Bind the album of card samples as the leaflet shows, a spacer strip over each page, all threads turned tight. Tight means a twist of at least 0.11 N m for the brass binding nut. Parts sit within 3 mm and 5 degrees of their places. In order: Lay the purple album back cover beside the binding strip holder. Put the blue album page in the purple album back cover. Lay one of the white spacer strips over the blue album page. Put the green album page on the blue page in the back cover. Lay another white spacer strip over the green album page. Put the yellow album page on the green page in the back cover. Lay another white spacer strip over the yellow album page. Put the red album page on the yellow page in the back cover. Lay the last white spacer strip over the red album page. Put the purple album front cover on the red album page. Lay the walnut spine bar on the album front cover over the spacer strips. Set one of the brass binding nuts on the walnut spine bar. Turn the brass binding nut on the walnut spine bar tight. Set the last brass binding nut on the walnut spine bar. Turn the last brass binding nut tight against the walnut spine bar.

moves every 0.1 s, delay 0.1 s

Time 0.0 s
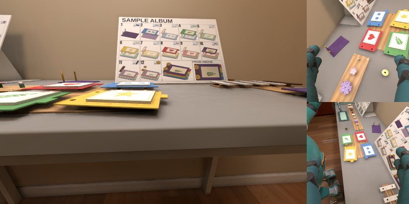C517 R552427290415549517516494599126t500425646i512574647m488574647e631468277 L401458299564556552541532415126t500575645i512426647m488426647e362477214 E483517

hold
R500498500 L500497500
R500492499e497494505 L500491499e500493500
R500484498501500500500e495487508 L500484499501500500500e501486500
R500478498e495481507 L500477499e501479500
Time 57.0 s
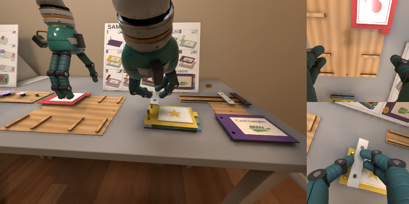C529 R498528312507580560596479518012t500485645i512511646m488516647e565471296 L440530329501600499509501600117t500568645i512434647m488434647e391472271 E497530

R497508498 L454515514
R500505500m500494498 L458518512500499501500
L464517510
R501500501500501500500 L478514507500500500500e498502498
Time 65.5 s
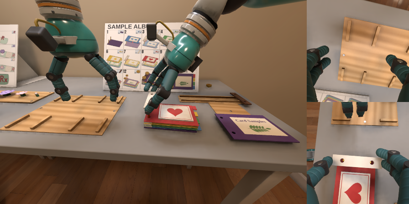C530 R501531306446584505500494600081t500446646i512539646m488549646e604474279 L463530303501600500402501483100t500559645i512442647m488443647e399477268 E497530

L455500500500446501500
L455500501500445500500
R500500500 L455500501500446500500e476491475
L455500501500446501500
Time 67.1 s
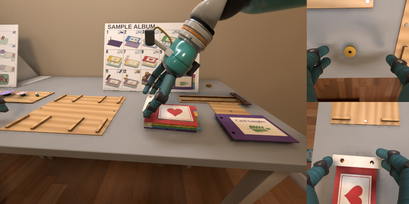C529 R498531312446584506500493600081t500446646i512539646m488549646e600474285 L384538310500600500599500489100t500559645i512442647m488443647e367469239 E497530

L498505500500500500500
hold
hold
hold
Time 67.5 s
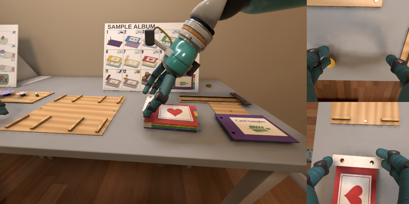C529 R498531312446584506500493600081t500446646i512539646m488549646e599474285 L383540310500600500599500490100t500559645i512442647m488443647e367470238 E497530

hold
R501501500 L496499499t500491500i500508500m500508500
R502502500500501500500 L491498498t500488500i500512500m500511500
L485497496t500489500i500512500m500511500
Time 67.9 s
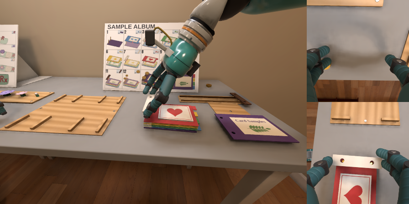C529 R498532312446584506501493600081t500446646i512539646m488549646e600474285 L382540310500600500599500489093t500555645i512446647m488446647e367470238 E497530

R500501500 L480497494t500493500i500512500m500512500
R500502500 L477497493t500496500i500512500m500512500
R500505500 L478497493t500496500i500510500m500510500
R500508500 L480498494t500494500i500505500m500505500
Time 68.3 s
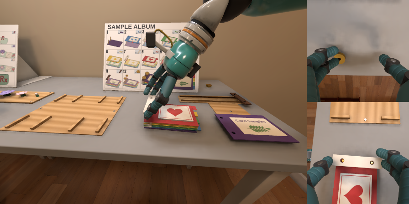C529 R498533312446584506501494600081t500446646i512539646m488549646e600474285 L373539307500600500599500490069t500546646i512460647m488460647e365468235 E497530

R500510500 L483501495t500492500i500503500m500503500
R500511500 L488504497t500501500i500503500m500503500
R500511500 L495505499t500498500i500505500m500505500
R500507500 L499504499i500501500m500501500
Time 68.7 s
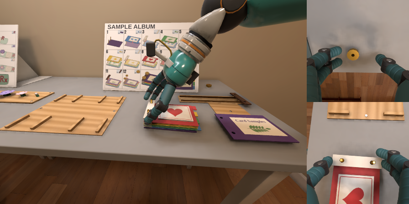C529 R498537312446584506501494600081t500447646i512539646m488549646e600477285 L367539306500600500599500489060t500541646i512465647m488465647e365467232 E497530

Lt500494499i500502499m500502499
Lt500497500i500498500m500499500
Li500501500m500501500
Rt500504500m500495500 L500501500t500496500i500504500m500504500
Rt500501500m500498500 L497507499t500495500i500505500m500505500
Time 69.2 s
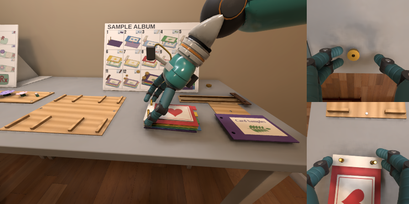C529 R498538312446584506501493600081t500447646i512539646m488549646e599478285 L367540306500600500599500489055t500538645i512466647m488466647e364467232 E497530

R500499501t500499500i500501500m500501500 L493512498t500495500i500505500m500505500
Rt500498500i500503500m500502500 L495510499t500495500i500505500m500505500
R500499500t500497500i500504500m500503500 Lt500495500i500505500m500505500
R500499500t500495500i500505500m500504500 L500500500t500495500i500505500m500505500
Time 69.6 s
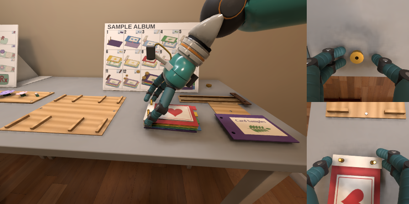C529 R498538312446584506501494600083t500445645i512540646m488551646e599478285 L365544305500600500599500490044t500532645i512472646m488472647e364469232 E497530

R500498500t500490500i500518500m500511500 Lt500495500i500505500m500505500
R500493500t500488500i500523500m500515500 Lt500495500i500505500m500505500
R500487500t500492500i500519500m500511500 Lt500495500i500505500m500505500
R502479500500500499500t500496500 Lt500495500i500505500m500505500
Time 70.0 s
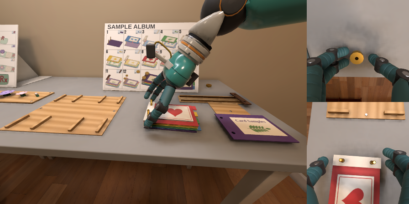C529 R498536312446584506501493600111t500434646i512560647m488563647e600476285 L365544305500600500599500489031t500526645i512478646m488478647e364469232 E497530

R507475498499500498500i500504500 Lt500495500i500505500m500505500
R519480496499500495500 Lt500495500i500505500m500505500
R533489494498501491500t500501500 Lt500495500i500505500m500505500
R542495492498501488500 Lt500495500i500505500m500505500
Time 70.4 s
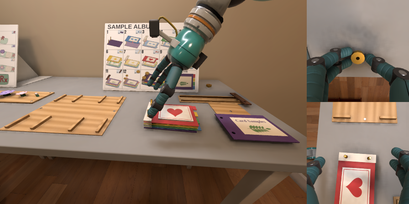C529 R502527311449586506501494600117t500432646i512566647m488566647e602471284 L365544305500600500599500489021t500521645i512483646m488483647e364469232 E497530

R546498490498501487500 Lt500501500i500505500m500500499
R548500490498502486500 Li500502500m500500499
R548500490498502486500e517482485 Lt500495498i500502499m500504498
R548500490498502486500e515482485 Lt500491498i500502499m500506499
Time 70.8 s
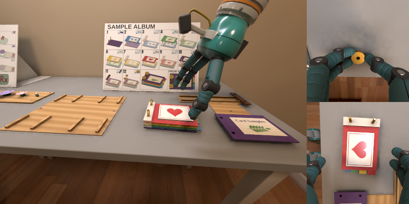C529 R522526307466594504503496600116t500433646i512566647m488566647e611464278 L365544305500600500599500489018t500521646i512487647m488484647e364469232 E497530

R548502490498501485500 Lt500494498i500500499m500504499
R546509491498501486500 Lt500495499i500502499m500505499
R542516492498502487500
R537521492498502489500 Li500503499
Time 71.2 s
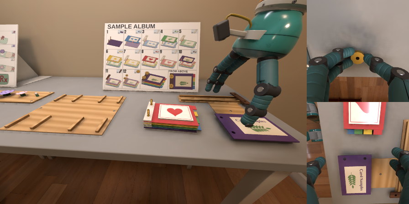C529 R544528303487599502505498600116t500433646i512566647m488566647e618458271 L365543305500600500599500489016t500518645i512486646m488484647e364469232 E497530

R530522493499501491500
R519517496 Lt500495498
R508511499500500498500
R502505500
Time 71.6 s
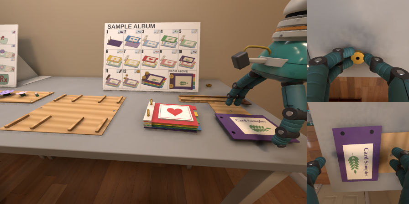C529 R558537300500600501507499600116t500433646i512566647m488566647e622460267 L365543305500600500599500489016t500518646i512487646m488484647e364469232 E497530

R499502500
Lt500495498i500503499m500506498
hold
R500501500t500504500i500496500m500496500 Lt500494498
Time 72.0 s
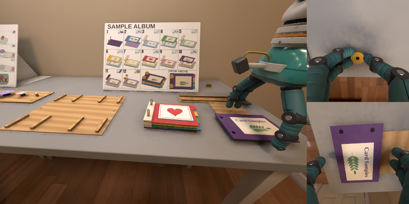C529 R558538300500600501507499600116t500433646i512566647m488566647e622460267 L365543305500600500599500489016t500518645i512487646m488484647e364469232 E497530

R500507501t500512500i500489500m500488500 Lm500507498
R500512502500500501500i500489500m500488500 Li500504499
R500510501t500509500i500489500m500488500
Rt500505500i500489500m500488500
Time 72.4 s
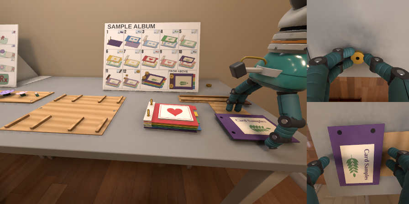C529 R558541300499600501507499600095t500443646i512556647m488555647e622462268 L365543305500600500599500489016t500518645i512487646m488485647e364469232 E497530

Rt500504500i500489500m500489500
Rt500501500i500498500m500499500
Rt500499501i500501500m500499500
Rt500500501
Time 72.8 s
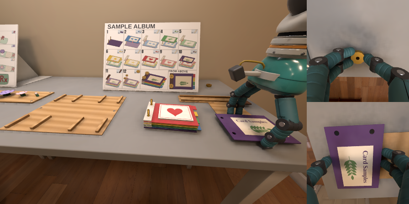C529 R558542300499600501507499600088t500444646i512549647m488549647e622462267 L365543305500600500599500489016t500518645i512487646m488485647e364469232 E497530

Rt500504501i500495500m500494500
Rt500506500
Rt500506500i500494500
Ri500496500
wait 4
R500496500 L500495500
R499490500 L502489500
R493481502 L511482502
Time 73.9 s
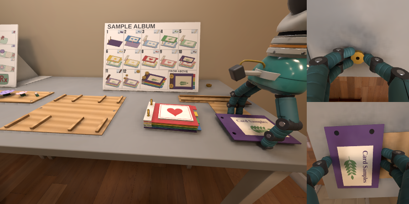C529 R558540300499600501507499600086t500445646i512548647m488548647e622461267 L365542305500600500599500490016t500518645i512487646m488485647e364468232 E497530

R485474504e490488509 L522479504500499500500
R474473507500501500500e482489517 L533478507
R465477509499501500500e475494524 L542480509500499500500
R459486510499501499500e468500529 L547484510500499500500m500507497e506498516
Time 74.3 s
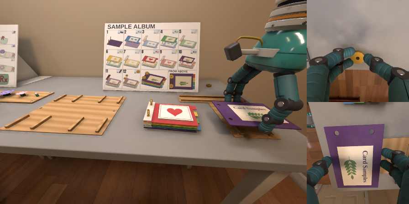C529 R551531302499600501507499600086t500445646i512548647m488548647e618458271 L374534307500600500600500490016t500518645i512487646m488485647e365466233 E497530

R455495511499502499500e463504531 L548488510500498500500
R452500511e459505529 L549492510
R452502511499501500500 L550498510500498499500
R453501511500501501500 L550498510
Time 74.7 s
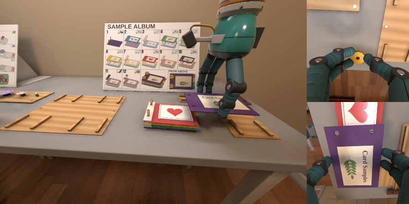C529 R529528307500600499509501600086t500445646i512548647m488548647e597459287 L398528311500600500600500493015t500518645i512487646m488485646e369468244 E497530

R455503510500502501500 L551500510500499500500
R465505508 L551499510500498500500
R478509505 L551499510
R490509503500500500500 L551499510500499500500
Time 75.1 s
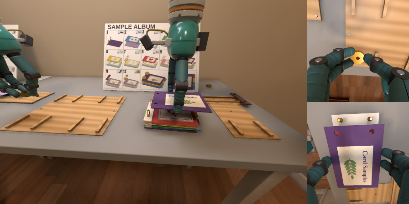C529 R512530311500600498511502599086t500445646i512548647m488548647e582463293 L420528316500600500600500495015t500518645i512487646m488485646e378473257 E497530

R497507501 L551499510500498500500
R500504500 L550499510e529504529
L551499510501499499500
L551499510501498499500
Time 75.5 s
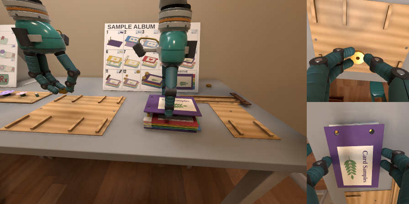C529 R510532311500600498511502599086t500445646i512548647m488548647e581464293 L443528320500600500600500497015t500518645i512487646m488485646e391475270 E497530

L550499509
L550499510500499500500
L548499510500499500500
L538499507
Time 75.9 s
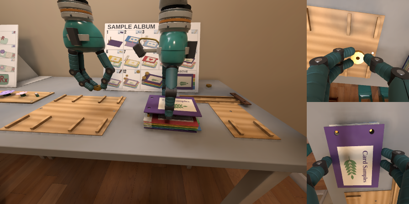C529 R510532311500600498511502599086t500445646i512548647m488548647e581464293 L465527324500600500600500500015t500518645i512487646m488485646e408477281 E497530

L525500504
L512500502
hold
L500500500
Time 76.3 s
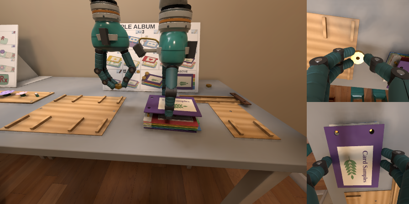C529 R510532311500600498511502599086t500445646i512548647m488548647e581464293 L474527326500600500600500500015t500518645i512487646m488485646e413477283 E497530

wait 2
R500501500
R499501499
hold
R499501500
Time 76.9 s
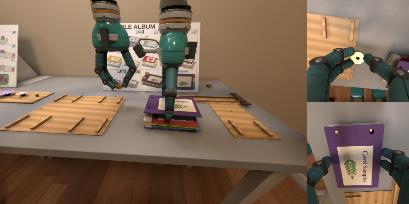C529 R510532311500600498511502599086t500445646i512548647m488548647e581464293 L474527326500600500600500500015t500518645i512487646m488485646e413477283 E497530

R499503500
R500505500
R500506500
R500508500
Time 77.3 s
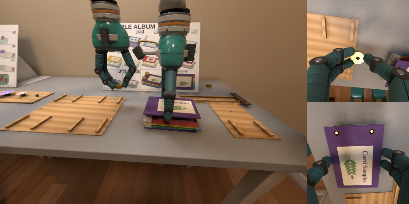C529 R510534311500600498511502599086t500445646i512548647m488548647e581465293 L474527326500600500600500500015t500518645i512487646m488485646e413477283 E497530

R500509500
R500508500
R500505500
hold
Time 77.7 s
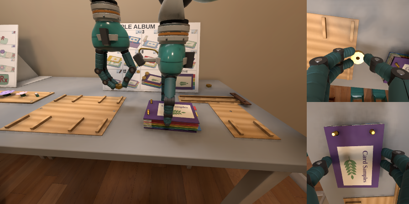C529 R510537311500600498511502599086t500445646i512548647m488548647e581467293 L474527326500600500600500500015t500518645i512487646m488485646e413477283 E497530

hold
Rt500504500i500497500m500496500
R500499500t500501500i500499500m500499500
Rt500499500i500501500m500501500
Rt500498500i500502500m500502500
Rt500497500i500504500m500504500
R500498500t500496500i500505500m500505500
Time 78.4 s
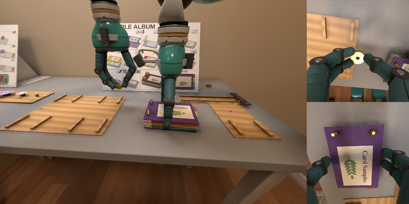C529 R510537311500600498511502599089t500443646i512549647m488549647e581467293 L474527326500600500600500500015t500518645i512487646m488485646e413477283 E497530

R500493500t500490500i500513500m500514500
R501487500t500492500i500514500m500514500
R503480501
R507476503500500501500
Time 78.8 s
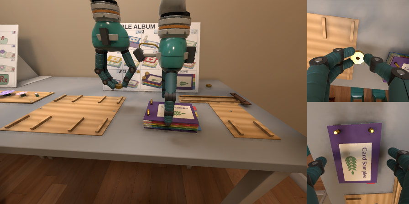C529 R510533311500600498511502599112t500434646i512562647m488562647e581465293 L474527326500600500600500500015t500518645i512487646m488485646e413477283 E497530

R521481508500499504500
R535490512501498506500t500501500
R544497515501498508500e546498480
R547500517501497509500e546499476
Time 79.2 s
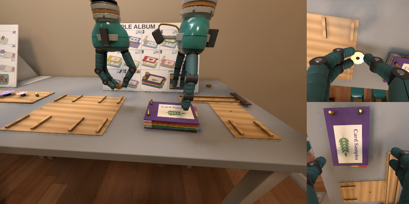C530 R524528309493600499510501600114t500434646i512565647m488565647e595463283 L478528321500600500600500500015t500518645i512487646m488485646e417479277 E497530

R548500517501497509500
R548500517501497509500
R549501518502497509500 L500500500
R549501518502497509500
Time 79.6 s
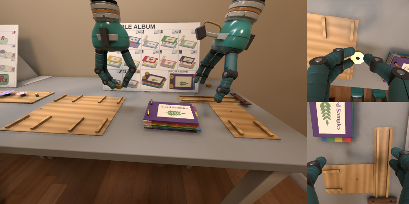C529 R542526323479598500505501600114t500434646i512565647m488565647e610462278 L474527326500600500600500500015t500518645i512487646m488485646e413477283 E497530

R548502517502497510500
R547505517502497510500
R546511516502498509500
R544517516502498508500
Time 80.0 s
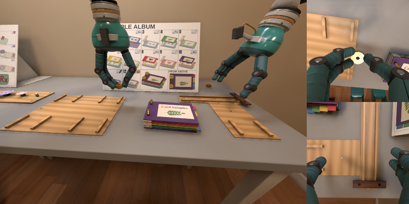C529 R565529331463593503500497600114t500434646i512565647m488565647e623466266 L474527326500600500600500500015t500518645i512487646m488485646e413477283 E497530

R539520514502498506500e506510493
R532520512502498505500e502509498
R519516507
R508510503
